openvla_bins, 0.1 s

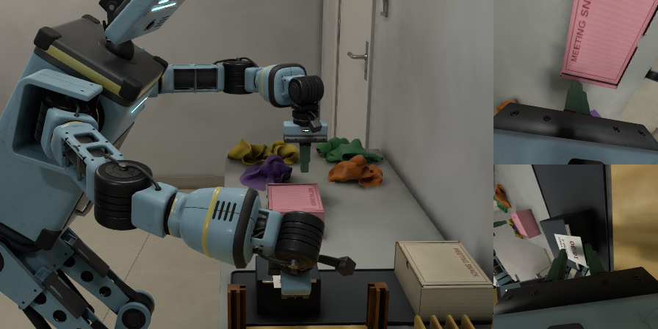R 80 212 1241, -1 46 89, 2 89 -46, 34. L 153 7 1793, 1 95 30, -100 1 1, 0. Base. Camera 662, 0 -95 -30

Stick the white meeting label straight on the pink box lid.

128 128 128 128 128 128 1 128 128 128 128 128 128 1 128 128 128
